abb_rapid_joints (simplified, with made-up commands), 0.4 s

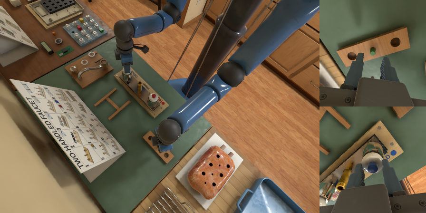R joints -5 12 99 0 -111 35, 499 -181 1001, 0 0 -100, -50 -86 0, 36. L joints -1 34 57 0 -91 -29, 628 206 955, 0 0 -100, -50 -86 0, 34. Torso joints 830. Base. Camera 806 243 1702, -37 -21 -91, -71 69 13
T_ROB_R: MoveAbsJ [-4.6,11.8,98.7,0.3,-110.7,34.9], v10, fine, tool0;
T_ROB_R: g_MoveTo 36.0;
T_ROB_L: MoveAbsJ [-1.0,33.5,57.0,0.0,-90.7,-29.1], v10, fine, tool0;
T_ROB_L: g_MoveTo 34.4;
Set_torso [830.5];
Set_base [0.0,0.0,0.0];

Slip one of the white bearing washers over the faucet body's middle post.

T_ROB_R: MoveAbsJ [-4.6,12.1,100.7,0.0,-112.5,34.8], v40, fine, tool0;
T_ROB_R: g_MoveTo 54.0;
T_ROB_L: MoveAbsJ [-1.0,33.4,57.2,0.1,-90.8,-29.1], v10, fine, tool0;
Set_base [0.0,0.1,0.0];
